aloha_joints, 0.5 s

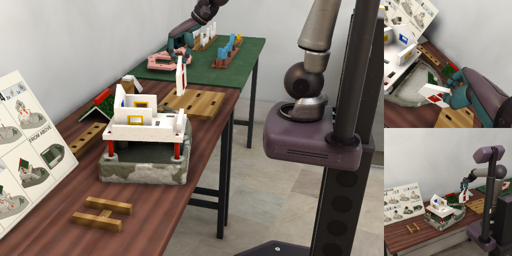R joints 5 -7 -6 116 19 36 -32, 454 -28 263, 0 -1 -100, 99 15 0, 7, tips 15 36 123, 23 58 125, 6 58 125, -10 43 56, -22 42 51. Torso joints 646. Camera 50 1208 635, 25 -87 -43, -96 -29 1
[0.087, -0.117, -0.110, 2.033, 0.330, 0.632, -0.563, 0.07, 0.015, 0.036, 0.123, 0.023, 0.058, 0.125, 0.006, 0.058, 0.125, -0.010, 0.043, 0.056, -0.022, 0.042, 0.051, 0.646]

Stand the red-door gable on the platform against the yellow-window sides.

[0.010, -0.167, 0.210, 2.006, 0.047, 0.651, -0.026, 0.00, 0.016, 0.049, 0.119, 0.022, 0.051, 0.122, 0.005, 0.050, 0.122, -0.010, 0.043, 0.056, -0.021, 0.042, 0.051, 0.646]
